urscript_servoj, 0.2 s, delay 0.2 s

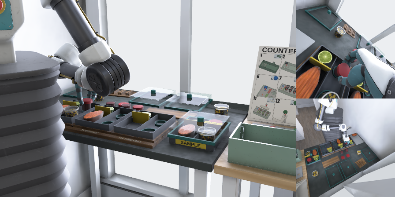R joints -32 20 127 -18 -81 74, 242 -375 69, 0 0 -100, 50 -86 0, 40, tips 16 18 124, 24 73 125, 6 73 125, -10 43 56, -22 42 51. Torso joints 392. Base. Camera -942 86 439, 81 -51 -28, -54 -84 -2
servoj([-0.5624, 0.3529, 2.2176, -0.3210, -1.4140, 1.2913])
rq_move(148)
set_thumb([0.016, 0.018, 0.124])
set_index([0.024, 0.073, 0.125])
set_middle([0.006, 0.073, 0.125])
set_ring([-0.010, 0.043, 0.056])
set_little([-0.022, 0.042, 0.051])
set_torso([0.392])
set_base([0.000, 0.000, 0.0000])

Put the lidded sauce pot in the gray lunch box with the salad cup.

servoj([-0.5626, 0.3397, 2.1891, -0.3327, -1.3828, 1.2941])
rq_move(187)
set_thumb([0.017, 0.032, 0.122])
set_index([0.023, 0.067, 0.124])
set_middle([0.006, 0.066, 0.123])
set_ring([-0.011, 0.042, 0.056])
set_little([-0.021, 0.041, 0.052])
set_base([0.000, 0.000, -0.0005])
